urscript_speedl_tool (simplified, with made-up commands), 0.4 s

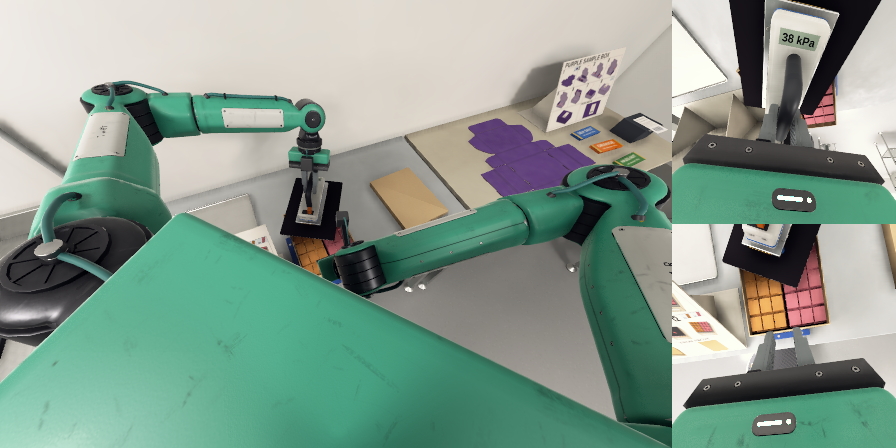R 1 536 223, -18 88 44, 92 0 39, 26. L -80 535 457, -5 93 -37, 99 0 -13, 18. Base. Camera 744, 0 85 52, 100 0 0

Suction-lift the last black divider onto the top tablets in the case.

right: speedl(in_tool([0.000, -0.001, -0.001, 0.00, 0.00, 0.00]), a=5)
right: rq_move(196)
left: speedl(in_tool([-0.162, 0.040, 0.064, -0.40, 0.01, -0.96]), a=5)
left: rq_move(255)
set_base([0.000, 0.000, 0.000])
